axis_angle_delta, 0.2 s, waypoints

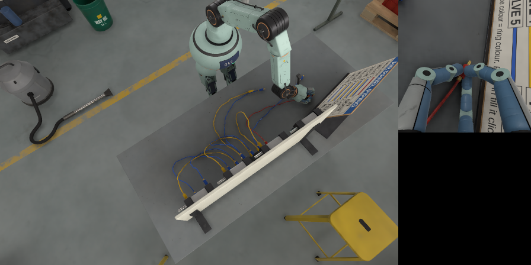R 556 219 865, 29 76 -59, 92 -4 40, 6, tips 0 -11 144, 7 4 142, -10 11 146. Base. Camera 835 -601 2083, -35 14 -93, 55 83 -8

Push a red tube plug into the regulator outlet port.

position: 0.0 0.0 1.4; rotation: -0.08 -0.15 0.99 0.7; gripper: 0.0; thumb: 0.0 0.3 -0.1; index: 0.2 0.1 0.2; middle: 0.3 -0.6 -0.2
base: 0.0 0.1 0.0
